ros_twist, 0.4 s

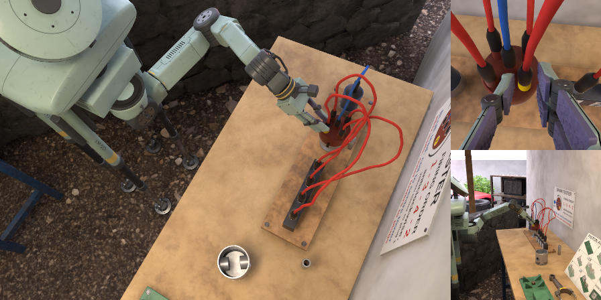R 771 190 177, 72 5 -70, 9 -100 2, 25. Camera 860 -307 1145, -28 28 -92, 87 48 -11

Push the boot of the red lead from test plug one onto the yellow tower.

twist: {linear: {x: -0.163, y: -0.011, z: 0.060}, angular: {x: 0.01, y: -0.01, z: 0.00}}
gripper: {position: 0.060}
